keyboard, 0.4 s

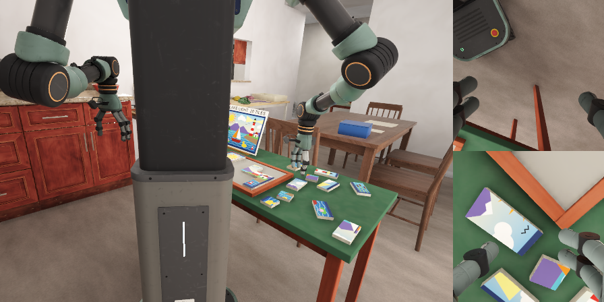R 318 357 894, -1 100 0, -4 0 100, 61, tips 0 -40 146, 12 38 146, -12 38 146. L -408 237 840, 0 100 0, -94 0 35, 103, tips 0 61 145, 12 -59 147, -12 -59 147. Base. Camera 422, 2 32 95, 100 -5 0

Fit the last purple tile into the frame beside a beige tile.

R> d65 f12 w27 e26
